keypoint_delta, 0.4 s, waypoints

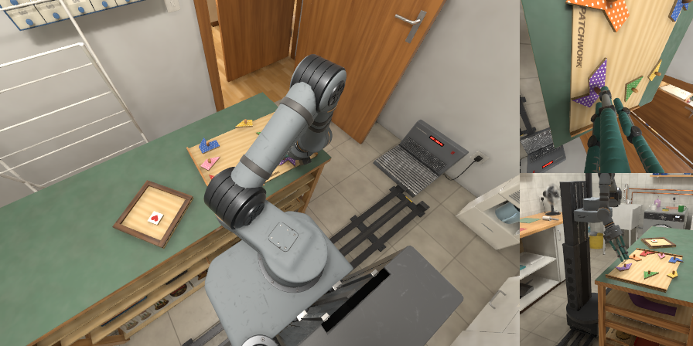R 107 768 599, -20 85 48, -96 -26 5, 29. Base. Camera 842, 0 84 54, 100 0 0

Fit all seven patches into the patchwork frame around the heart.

R499529505500499502500499501 B500500500
